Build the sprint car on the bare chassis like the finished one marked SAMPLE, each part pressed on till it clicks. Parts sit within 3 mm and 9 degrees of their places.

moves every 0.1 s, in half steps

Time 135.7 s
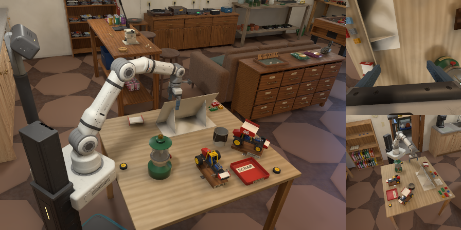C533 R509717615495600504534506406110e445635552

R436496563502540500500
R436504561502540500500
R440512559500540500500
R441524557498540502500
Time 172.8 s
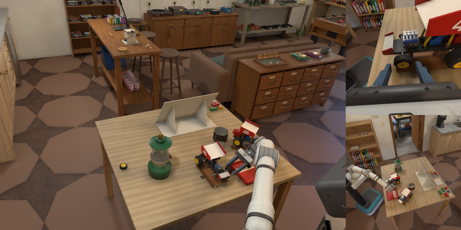C533 R595770528426557465458500591058e611696469

R528450530516492488500
R513440539524488483500
R492426546529486480500
R475420550531486479500
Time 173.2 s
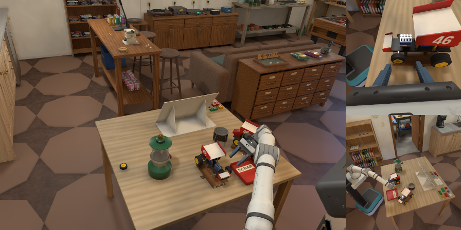C533 R598758536435570470451491586058e609690469

R459416550529484480500
R444418548529484480500
R429428544528486482500
R417436540526486482500
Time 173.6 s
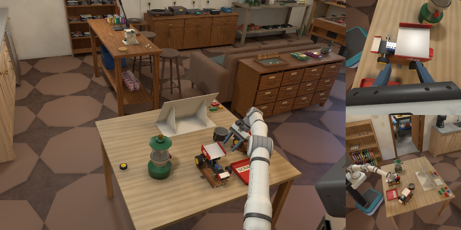C533 R587742546449583480440482578058e598678468

R408450535524484485500
R399458532524484485500
R397466527524484485500
R394470525524484485500
